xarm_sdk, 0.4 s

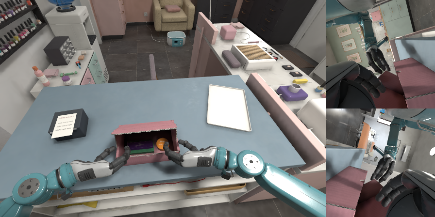R 366 -72 972, 80 48 -36, -40 87 29, 44, tips 15 17 124, 21 76 125, 4 76 126. L 364 117 973, 81 -45 -37, 37 89 -28, 44, tips 15 -17 124, 21 -76 125, 4 -76 125. Base. Camera 122 -8 1439, 66 -7 -74, -10 -100 0
right.set_servo_cartesian([366.0, -72.0, 972.1, 141.6, 62.6, 169.3])
right.set_gripper_position(391)
right.move_thumb(15.1, 16.8, 124.0)
right.move_index(20.8, 75.7, 125.3)
right.move_middle(4.0, 76.1, 125.6)
left.set_servo_cartesian([363.8, 116.8, 972.9, -142.9, 62.5, -168.5])
left.set_gripper_position(387)
left.move_thumb(15.2, -17.1, 124.5)
left.move_index(20.8, -75.8, 125.5)
left.move_middle(4.4, -76.0, 124.9)
base.move(0.0, 0.0, 0.0)

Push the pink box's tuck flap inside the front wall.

right.set_servo_cartesian([336.3, -75.5, 985.9, 141.5, 62.6, 169.2])
right.set_gripper_position(389)
right.move_thumb(15.2, 16.7, 124.0)
right.move_index(20.7, 75.2, 125.2)
right.move_middle(3.7, 75.9, 125.3)
left.set_servo_cartesian([333.9, 119.0, 985.7, -142.8, 62.5, -168.3])
left.set_gripper_position(385)
left.move_thumb(15.1, -17.7, 124.4)
left.move_index(20.8, -75.6, 125.5)
left.move_middle(4.4, -76.1, 124.8)
base.move(-0.1, 0.2, 0.0)
